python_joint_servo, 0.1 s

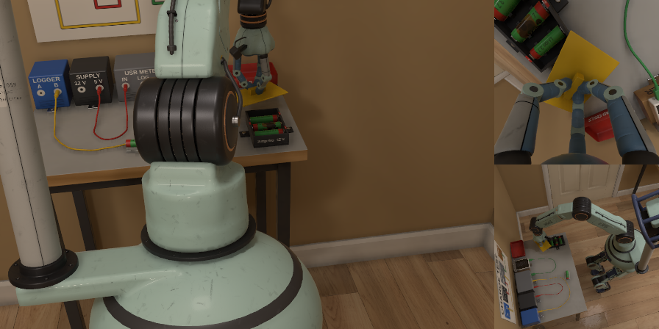R joints 18 33 88 4 49 -45, 502 -167 67, -1 0 -100, 91 42 -1, 5, tips 0 -15 146, 6 6 144, -4 6 145. Torso joints 191. Base. Camera -715 4 633, 84 -10 -54, -14 -99 -3
arm.servo_j([0.306, 0.584, 1.544, 0.064, 0.849, -0.777])
arm.gripper.move(0.005)
arm.move_thumb(0.000, -0.015, 0.146)
arm.move_index(0.006, 0.006, 0.144)
arm.move_middle(-0.004, 0.006, 0.145)
torso.move(0.191)
base.move(0.000, 0.000, 0.000)

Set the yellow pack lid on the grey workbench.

arm.servo_j([0.291, 0.652, 1.470, 0.056, 0.849, -0.478])
arm.gripper.move(0.036)
arm.move_thumb(0.000, 0.016, 0.124)
arm.move_index(-0.025, -0.015, 0.113)
arm.move_middle(0.025, -0.019, 0.113)
